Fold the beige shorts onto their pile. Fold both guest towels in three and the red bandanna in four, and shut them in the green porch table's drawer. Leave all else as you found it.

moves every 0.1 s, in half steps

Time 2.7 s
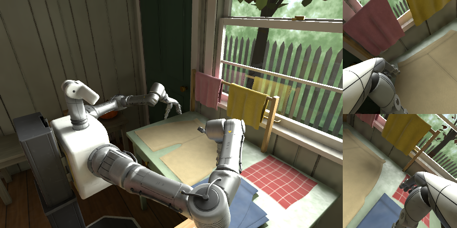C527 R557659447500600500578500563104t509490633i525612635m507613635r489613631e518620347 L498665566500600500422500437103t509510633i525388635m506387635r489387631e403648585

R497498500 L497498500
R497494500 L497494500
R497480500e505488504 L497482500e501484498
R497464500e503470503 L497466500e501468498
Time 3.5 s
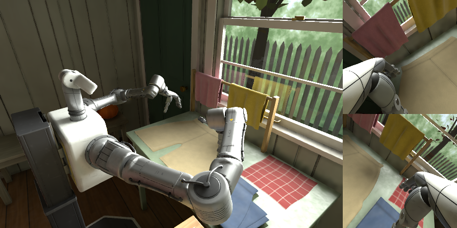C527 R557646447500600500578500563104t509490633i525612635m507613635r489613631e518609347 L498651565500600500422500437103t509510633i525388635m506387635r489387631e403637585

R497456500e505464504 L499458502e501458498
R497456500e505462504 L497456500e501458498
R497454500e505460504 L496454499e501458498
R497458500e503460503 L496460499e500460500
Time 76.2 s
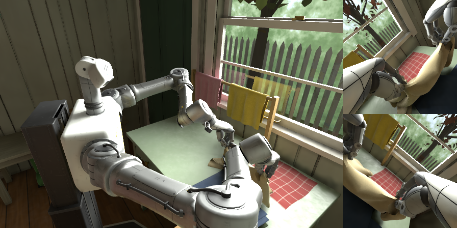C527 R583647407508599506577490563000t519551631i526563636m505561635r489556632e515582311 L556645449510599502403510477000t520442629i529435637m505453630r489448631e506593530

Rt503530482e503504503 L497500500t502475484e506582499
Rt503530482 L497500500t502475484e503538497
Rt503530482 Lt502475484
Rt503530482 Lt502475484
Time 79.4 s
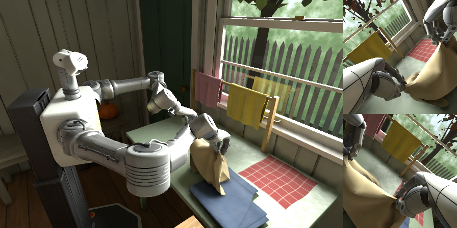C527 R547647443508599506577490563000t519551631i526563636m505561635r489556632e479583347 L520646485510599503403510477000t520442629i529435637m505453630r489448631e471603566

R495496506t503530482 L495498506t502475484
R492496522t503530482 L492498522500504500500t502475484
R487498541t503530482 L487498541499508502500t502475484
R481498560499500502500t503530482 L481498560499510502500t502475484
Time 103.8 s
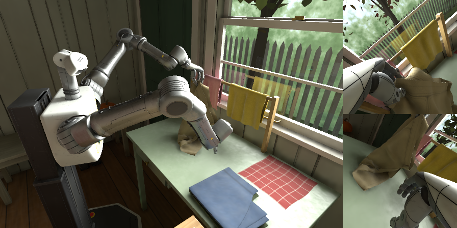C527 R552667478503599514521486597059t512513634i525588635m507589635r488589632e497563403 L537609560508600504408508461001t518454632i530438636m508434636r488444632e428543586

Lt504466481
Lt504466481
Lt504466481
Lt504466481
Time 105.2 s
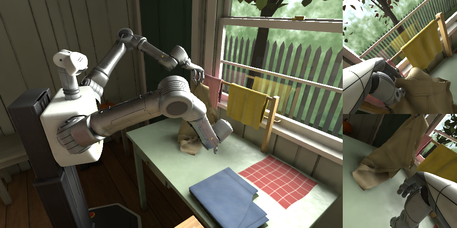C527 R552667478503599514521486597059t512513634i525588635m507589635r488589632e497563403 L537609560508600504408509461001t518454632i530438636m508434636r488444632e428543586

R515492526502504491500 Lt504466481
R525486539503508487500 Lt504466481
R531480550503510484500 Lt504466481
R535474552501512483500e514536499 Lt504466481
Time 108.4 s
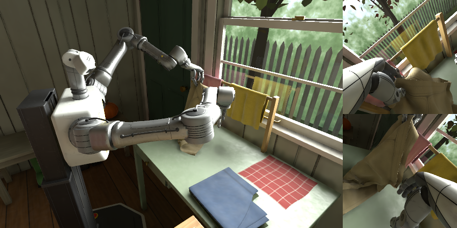C527 R560644503500600500520500598059t512513634i525588635m507589635r488589632e516588402 L537609560508600504408509461001t518454632i530438636m508434636r488444632e429542588

L483496470500506500500t504466481 B515496514
L483496470498506499500t504466481e501492493 B515496514
L482496469498506499500t504466481 B516495514
L482496469500506500500t504466481 B516495514
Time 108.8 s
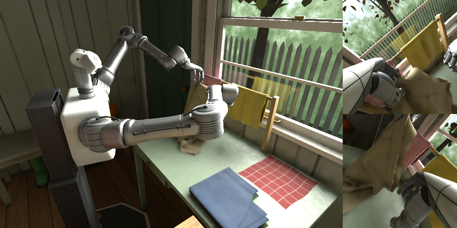C527 R565644511500600500516500599059t512513634i525588635m507589635r488589632e526587407 L537609560509600503408509462001t518454632i530438636m508434636r488444632e430541589

L486498470499504502500t504466481 B515496513
L487496471499504502500t504466481 B515496513
L483496473500506500500t504466481 B514496512
L485496474500506500500t504466481 B513496512
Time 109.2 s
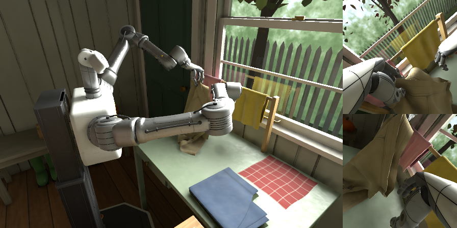C527 R571644519500600500511500599059t512513634i525588635m507589635r488589632e534587413 L537609560508600503408509461001t518454632i530438636m508434636r488444632e431540590

L486496476500506500500t504466481 B512497511
L487496478t504466481 B511497510
L488498483500504500500t504466481 B509497508
L490498484t504466481 B508498507
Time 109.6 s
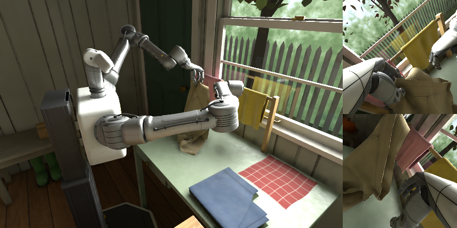C527 R574644524500600500508500600059t512513634i525588635m507589635r488589632e541587417 L537609560508600503408509461001t518454632i530438636m508434636r488444632e432539591

L492496485t504466481 B506498505
L495496491t504466481 B504499504
L495498493500502500500t504466481 B502499503
Lt504466481
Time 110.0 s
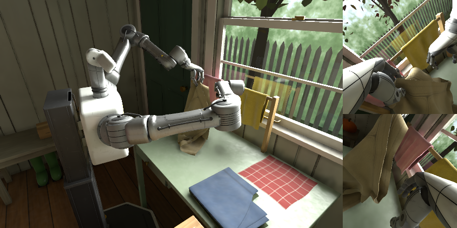C527 R575644527500600500507500600059t512513634i525588635m507589635r488589632e543587419 L537609560508600504408509461001t518454632i530438636m508434636r488444632e432539592

Lt504466481
Lt504466481
Lt504466481
Lt504466481
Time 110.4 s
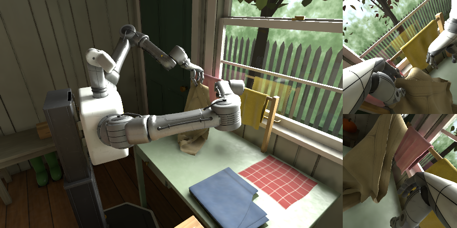C527 R575644527500600500507500600059t512513634i525588635m507589635r488589632e543587419 L537609560508600503408509461001t518454632i530438636m508434636r488444632e432539592

L498496499t504466481
Lt504466481
Lt504466481
Lt504466481
Lt504466481
Lt504466481
Lt504466481
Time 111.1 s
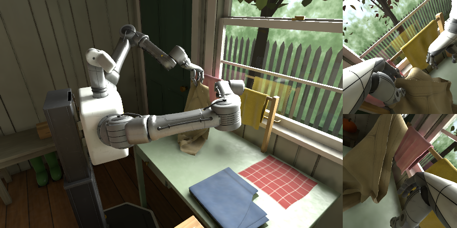C527 R575644527500600500507500600059t512513634i525588635m507589635r488589632e543587419 L537609560508600503408509461001t518454632i530438636m508434636r488444632e432539592

R497498497500504503500t500498500i500502500m500502500r500502500 Lt504466481
R496500499505514509500 Lt504466481
R493502499507524516500 Lt504466481
R491504498506526518500t500497500i500503500m500503500r500503500 Lt504466481
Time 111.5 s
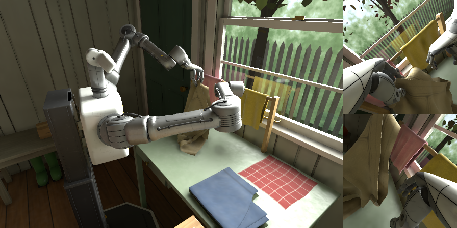C527 R574645527491600504519498598063t512512634i525590635m507591635r488591632e543588418 L537609560508600503408509461001t518454632i530438636m508434636r488444632e432539592

R491504498507526516500m500502500 Lt504466481
R487504500509526518500t499496500i500504500m500504500r500504500 Lt504466481
R486504501509528518500t500498500i500502500m500502500r500502500 Lt504466481
R486506498509526518500t499496500i500504500m500504500r500504500 Lt504466481
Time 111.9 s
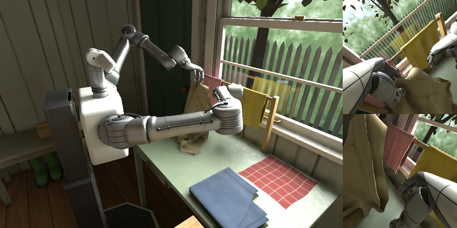C527 R571646528480597512539497592070t512508634i525594635m507594635r488595632e543589415 L537609560508600503408509461001t518454632i530438636m508434636r488444632e432539592

R486508498507526519500t500498500i500502500m500502500r500502500e501504493 Lt504466481
R486508501507526519500t499495500i500504500m500504500r500504500e499500494 Lt504466481
R485508503507526516500t500498500i500502500m500502500r500502500 Lt504466481
R485508503507526516500t499495499i500504500m500505500r500505499 Lt504466481
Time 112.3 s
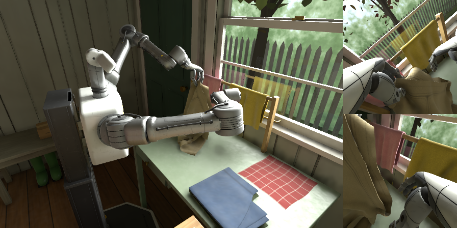C527 R568648529470593522556498583078t511504634i525598635m507598635r488599632e543588412 L537609560508600503408509461001t518454632i530438636m508434636r488444632e432539592

R485512503506522515500m500503500 Lt504466481
R485520506504512508500t500497500 Lt504466481
R483528512 Lt504466481
R482532516 Lt504466481
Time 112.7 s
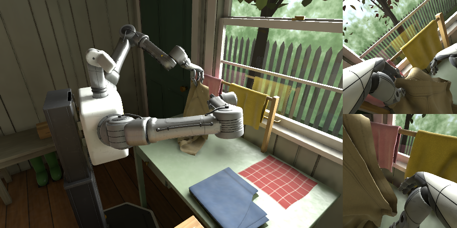C527 R565652530467591526563500578084t510500634i525601635m507601635r488602631e544591412 L537609560508600503408509461001t518454632i530438636m508434636r488444632e432539592

R482534516 Lt504466481
R480534515 Lt504466481
R481532513 Lt504466481
R484526510 Lt504466481
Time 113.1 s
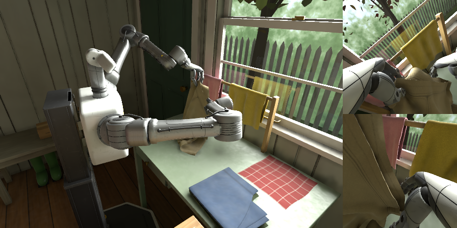C527 R562660534467591526563500578084t510500634i525601635m507601635r488602631e544597415 L537609560508600503408509461001t518454632i530438636m508434636r488444632e432539592

R489520507 Lt504466481
R493510502 Lt504466481
Lt504466481
Lt504466481
Lt504466481
Lt504466481
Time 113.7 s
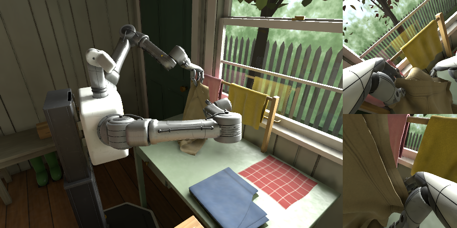C527 R561663535467591526563500578084t510500634i525601635m507601635r488602631e545599415 L537609560508600503408509461001t518454632i530438636m508434636r488444632e432539592

R498498499 Lt504466481
R500498500e499492507 Lt504466481
Re499492507 Lt504466481
Lt504466481
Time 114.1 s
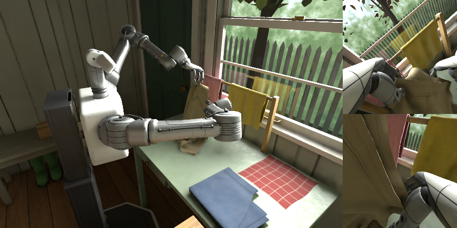C527 R561663535467591526563500578084t510500634i525601635m507601635r488602631e544598416 L537609560508600503408509461001t518454632i530438636m508434636r488444632e432539592

Lt504466481
Lt504466481
Rt500501500i500498500m500499500r500498500 Lt504466481
R496496499r500497500 Lt504466481
R494494501t500508500i500495500m500497500r500495500 Lt504466481
R493494502t500502500i500497500r500497500 Lt504466481
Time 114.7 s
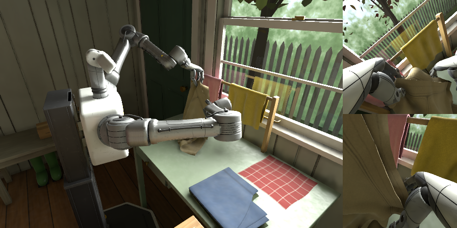C527 R561662535467591526563500578080t511503634i525598635m507599635r488599631e544598416 L537609560508600503408509461001t518454632i530438636m508434636r488444632e432539592

R492494504t500501500m500499500r500498500 Lt504466481
Rt500501500m500498500 Lt504466481
Lt504466481
R496498499t500501500i500498500m500499500r500498500 Lt504466481
Rt500503500i500497500m500497500r500497500 Lt504466481
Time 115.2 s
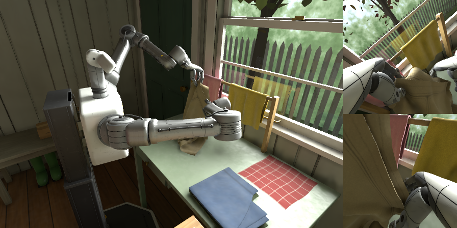C527 R560662536467591526563500578075t511506634i525596635m507597635r488597631e544598416 L537609560508600503408509461001t518454632i530438636m508434636r488444632e432539592

Rt500505500i500496500m500498500 Lt504466481
Rt500501500i500499500m500499500 Lt504466481
Rt500501500i500498500m500499500r500498500 Lt504466481
Rt500509500i500493500m500496500r500497500 Lt504466481
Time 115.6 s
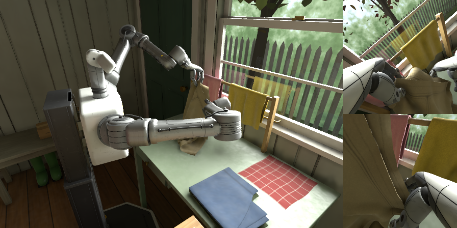C527 R560662536467591526563500578069t512508634i525593635m507595635r488594631e544598417 L537609560508600503408509461001t518454632i530438636m508434636r488444632e432539592

Rt500502500i500498500m500498500 Lt504466481
Rt500504500i500498500m500498500 Lt504466481
Rt500499500r500499500 Lt504466481
Rt500501500m500496500r500497500 Lt504466481
Rt500504500i500497500m500498500r500495500 Lt504466481
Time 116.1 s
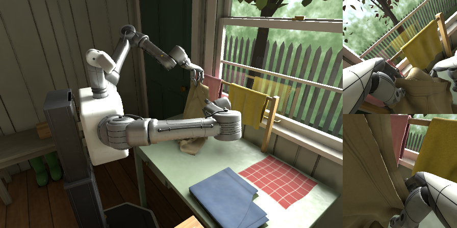C527 R560662536467591526563500578061t512513634i525588635m507591635r488591631e544598417 L537609560508600503408509461001t518454632i530438636m508434636r488444632e432539592

Rt500499500i500499500r500499500 Lt504466481
Rt500502500i500498500m500497500r500498500 Lt504466481
Rt500506499i500497500m500498500r500498500 Lt504466481
Rt501518497i499490499m500495499 Lt504466481
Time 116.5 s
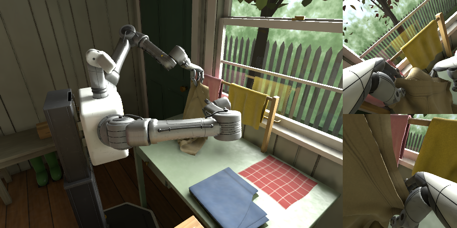C527 R560662536467591526563500578054t513516634i525586635m506588635r488587631e544598417 L537609560508600503408509461001t518454632i530438636m508434636r488444632e432539592

Rt500499500i500499500m500498500 Lt504466481
Rt499497501i500501501 Lt504466481
Ri500502501m500498501r500497500 Lt504466481
Ri500499500m500499500r500499500 Lt504466481
